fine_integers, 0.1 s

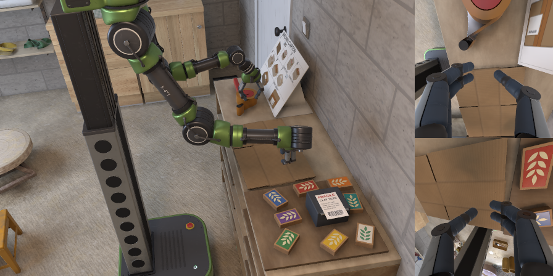R 562 -204 133, -2 31 -95, 8 -95 -31, 22, tips 0 -20 146, 12 19 146, -12 19 146. L 529 248 131, -2 6 -100, 99 -15 -3, 35, tips 0 27 146, 12 -26 147, -12 -26 147. Base. Camera 182 -1385 1193, 6 79 -61, 99 -13 -8
56233,-20431,13306,-28258,-1115,155,2179,0,-2020,14556,1151,1869,14649,-1152,1869,14649,52888,24830,13119,-23343,-20112,-377,3517,0,2677,14568,1152,-2550,14674,-1151,-2551,14674,0,0,0

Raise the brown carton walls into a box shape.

56329,-19879,13360,-28300,-1124,175,2206,0,-2044,14563,1152,1860,14639,-1152,1860,14639,52987,25354,12944,-23361,-20144,-331,3541,0,2702,14574,1152,-2584,14681,-1151,-2584,14681,-754,-1938,-350
